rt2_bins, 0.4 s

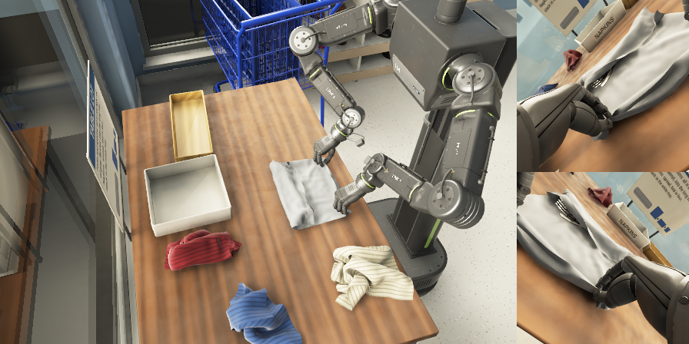R 351 -30 820, 1 1 -100, 100 5 1, 0, tips 13 32 104, 17 44 105, 4 44 105, -11 39 102, -23 41 92. L 357 166 819, 1 0 -100, -100 5 -1, 0, tips 13 -31 104, 18 -44 105, 4 -44 105, -10 -39 102, -23 -40 92. Base. Camera 789 919 1906, -14 -66 -74, -97 24 -3

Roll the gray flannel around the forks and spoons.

0 134 128 146 128 128 128 255 128 126 129 128 128 129 128 128 128 128 128 128 128 127 128 134 128 145 128 128 128 255 128 130 129 128 127 129 128 128 128 128 128 128 128 128 128 128 128 128
